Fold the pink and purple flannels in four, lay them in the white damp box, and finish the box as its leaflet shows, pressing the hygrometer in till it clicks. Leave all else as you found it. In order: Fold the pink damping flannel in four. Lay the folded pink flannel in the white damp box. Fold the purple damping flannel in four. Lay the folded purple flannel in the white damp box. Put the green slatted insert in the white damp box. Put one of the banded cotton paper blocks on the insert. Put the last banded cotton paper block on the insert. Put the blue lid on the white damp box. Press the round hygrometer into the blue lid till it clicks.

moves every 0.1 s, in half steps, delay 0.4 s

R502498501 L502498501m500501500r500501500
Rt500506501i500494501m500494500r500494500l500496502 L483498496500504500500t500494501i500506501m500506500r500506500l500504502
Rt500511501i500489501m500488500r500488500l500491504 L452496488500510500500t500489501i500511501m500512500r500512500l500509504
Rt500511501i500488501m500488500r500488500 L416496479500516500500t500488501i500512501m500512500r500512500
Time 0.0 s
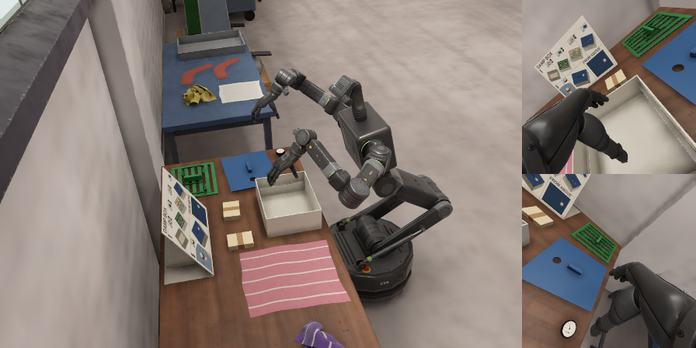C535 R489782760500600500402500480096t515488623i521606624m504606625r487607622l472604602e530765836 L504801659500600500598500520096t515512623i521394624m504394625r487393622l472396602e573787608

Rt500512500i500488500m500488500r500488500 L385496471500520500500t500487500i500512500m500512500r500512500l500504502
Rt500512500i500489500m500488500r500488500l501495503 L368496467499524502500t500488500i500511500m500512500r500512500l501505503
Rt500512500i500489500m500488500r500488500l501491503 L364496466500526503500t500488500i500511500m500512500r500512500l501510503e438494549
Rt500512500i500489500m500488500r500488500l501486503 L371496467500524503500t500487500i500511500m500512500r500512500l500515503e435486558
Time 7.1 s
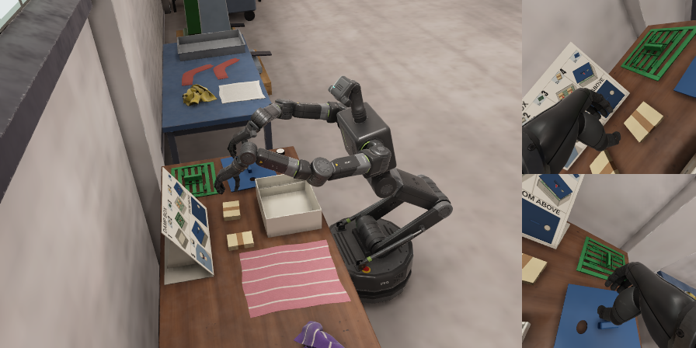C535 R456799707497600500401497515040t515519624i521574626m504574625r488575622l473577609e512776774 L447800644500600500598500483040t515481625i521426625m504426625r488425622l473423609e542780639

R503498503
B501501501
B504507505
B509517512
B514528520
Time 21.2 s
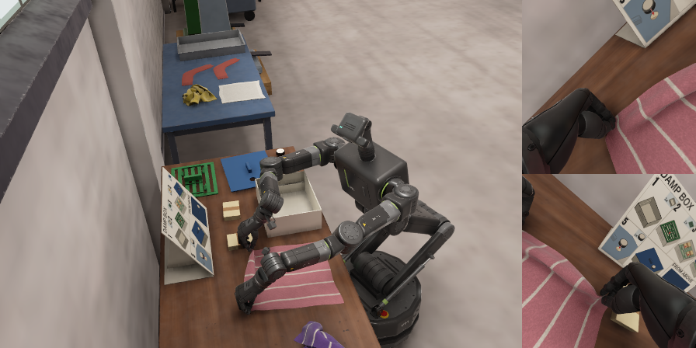C535 R467826582500600500401500484000t514539625i524550626m505551626r488547622l473549609e493792665 L466837520503600500600497508000t513457624i517449625m503453626r488453622l472451609e558795556

L509492505
L517482504499498502500
R502496501 L527466505500496503500
L535456506500494503500
L532454506500496503500
L526462506500496503500
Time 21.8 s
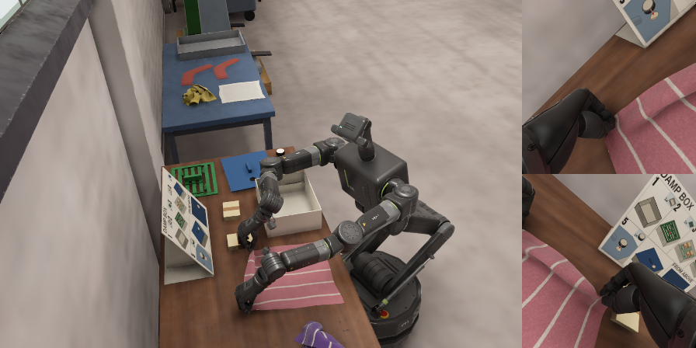C535 R467826582500600500401500484000t514539625i524550626m505551626r488547622l473549609e493792665 L466837521503600500600497508000t513457624i517449626m503454625r488453622l472451609e558795556

L516476506
Lt502496499i503503499m501497499r500496500l500496500
L502496504
Li503504499
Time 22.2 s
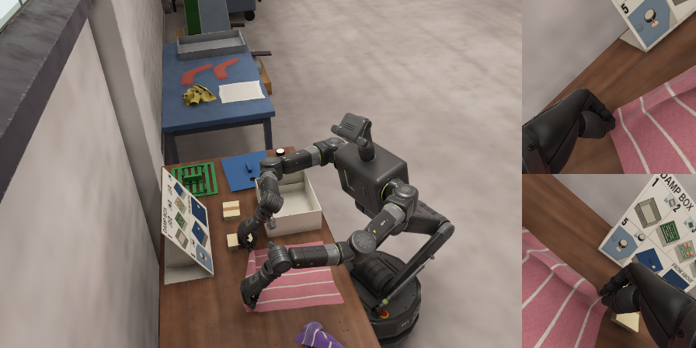C535 R467826582500600500401500484000t514539625i524550626m505551626r488547622l473549609e493792665 L472830521501600499599499511000t513457624i517449626m503454625r488453622l472451609e568797545

Lt501494497i501505498
Lt500498499i500503499m500499500
hold
Lt500497499i500503499m500501500
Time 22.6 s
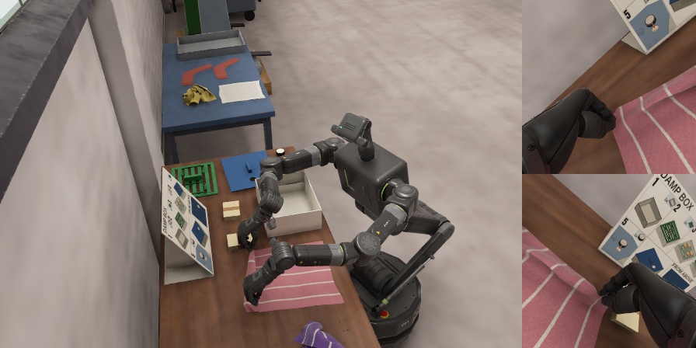C535 R467826582500600500401500484000t514539625i524550626m505551626r488547622l473549609e493792665 L474827521500600500599500512000t515457624i520448626m504451625r488449622l472448609e571797543

L502496504m500501500
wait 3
L492502504500504500500t500498499i499502499m500500499l500499500
L481508505500508500500t500505500i500495500m500493500r499493500l499493501
L475514505500510500500t500516501i501484501m500485501r500488500l499484501
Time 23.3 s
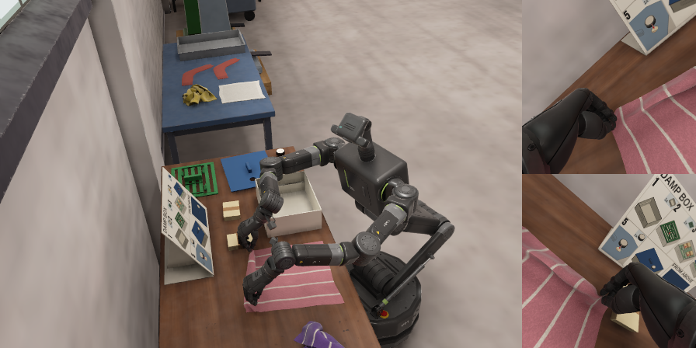C535 R467826582500600500401500484000t514539625i524550626m505551626r488547622l473549609e493792665 L474827521500600500599500512000t515457624i522448626m504450625r488449622l472447609e571797543

L478520505499508502500t500521500i500477501m500482500r500484500l500482500
L486526504499506502500i499483500m500483500r500484500
L496530505i499492499l501491499
L502526501i499499499
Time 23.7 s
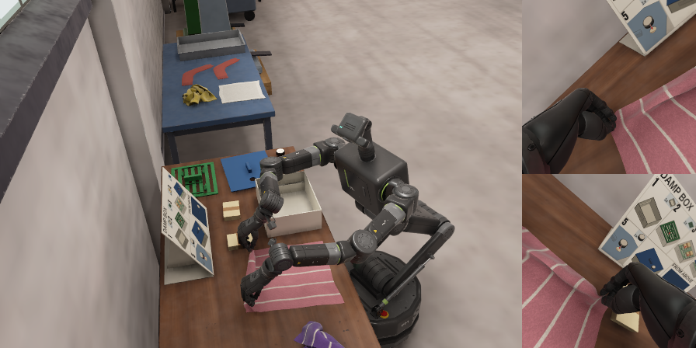C535 R467826582500600500401500484000t514539625i524550626m505551626r488547622l473549609e493792665 L471828521500600500600500508000t514460624i521446626m504447625r487445622l472443610e568796546

L503522503
L503518503t500500501
L505514504
hold
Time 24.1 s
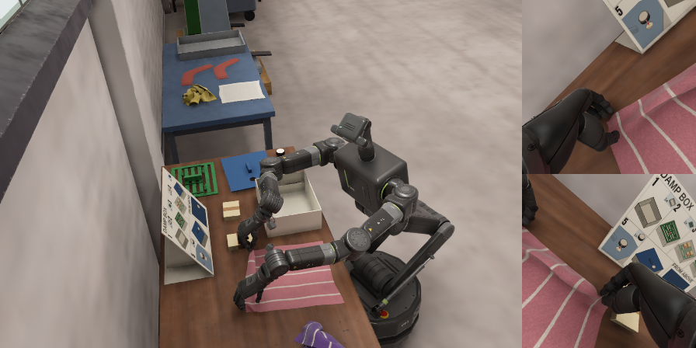C535 R467826582500600500401500484000t514539625i524550626m505551626r488547622l473549609e493792665 L468834522500600500600500505036t515479624i521427626m504428625r487428622l472426609e563797550

hold
Lt501500500
Lt501501500
hold
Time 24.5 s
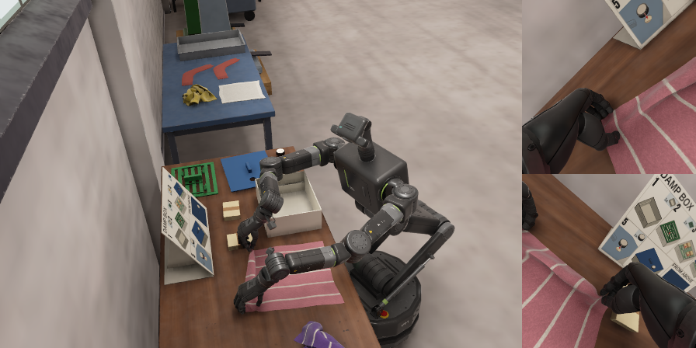C535 R467826582500600500401500484000t514539625i524550626m505551626r488547622l473549609e493792665 L468837522500600500600500505037t514479625i521427626m504427625r487427622l472424609e564800549

Lt501495500i500506500m500505500r500506500l500505500
hold
Li500506500m500505500l500505500
Lt500495500i500506500m500505500r500506500l500505500
Lt500495500i500506500m500505500r500506500l500505500
L500502503t500495500i500506500m500505500r500506500l501505500
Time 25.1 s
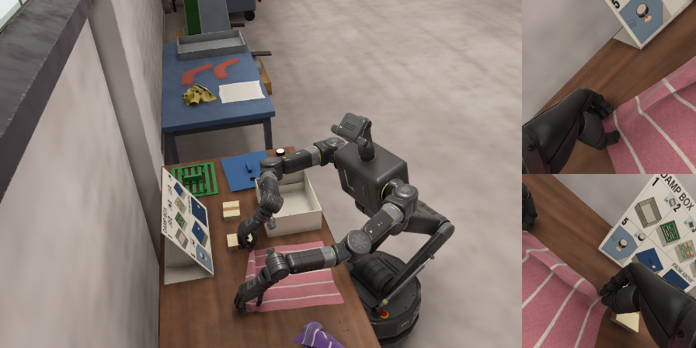C535 R467826582500600500401500484000t514539625i524550626m505551626r488547622l473549609e493792665 L468837522500600500600500505033t515477625i521430626m504429625r487430622l472427609e564800549

Lt500494500i500506500m500505500r500506500l501505500
Lt500494500i500506500m500505500r500506500l500505500
Lt500494500i500507500m500505500r500506500l500505500
Lt501493499i500507499m500505500r500506500l500505500
